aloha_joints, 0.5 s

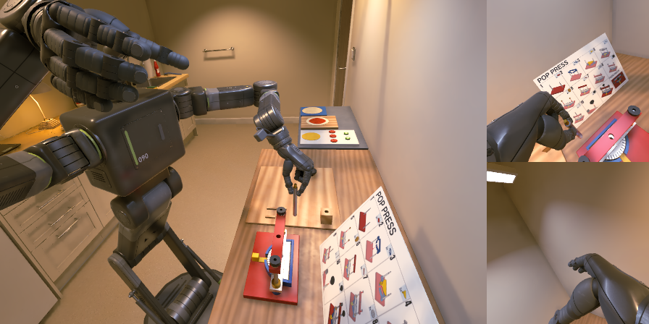R joints 114 54 -62 112 -132 96 -58, 492 -272 685, 85 35 -39, 45 -88 18, 96, tips 15 -12 123, 21 106 124, 4 106 125, -13 107 122, -28 104 102. L joints 85 47 -86 113 56 -67 80, 494 117 254, 0 -26 -97, -100 -4 1, 2, tips 15 -34 124, 16 -56 125, 7 -45 62, -10 -42 56, -22 -41 51. Torso joints 390. Base. Camera 693 -460 716, -47 73 -50, 87 49 -10
[1.489, 0.815, -1.506, 1.979, 0.974, -1.173, 1.397, 0.02, 0.015, -0.034, 0.124, 0.016, -0.056, 0.125, 0.007, -0.045, 0.062, -0.010, -0.042, 0.056, -0.022, -0.041, 0.051, 1.997, 0.948, -1.079, 1.961, -2.306, 1.673, -1.014, 1.00, 0.015, -0.012, 0.123, 0.021, 0.106, 0.124, 0.004, 0.106, 0.125, -0.013, 0.107, 0.122, -0.028, 0.104, 0.102, 0.390, 0.000, 0.000, 0.000]

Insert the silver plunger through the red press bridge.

[1.499, 0.617, -1.537, 2.007, 0.899, -1.288, 1.606, 0.00, 0.017, -0.048, 0.119, 0.019, -0.042, 0.120, 0.007, -0.045, 0.062, -0.010, -0.042, 0.057, -0.021, -0.040, 0.052, 2.021, 0.947, -1.100, 1.951, -2.296, 1.667, -1.012, 1.00, 0.015, -0.012, 0.123, 0.021, 0.106, 0.124, 0.004, 0.106, 0.125, -0.013, 0.107, 0.122, -0.028, 0.104, 0.102, 0.386, 0.000, 0.000, 0.000]
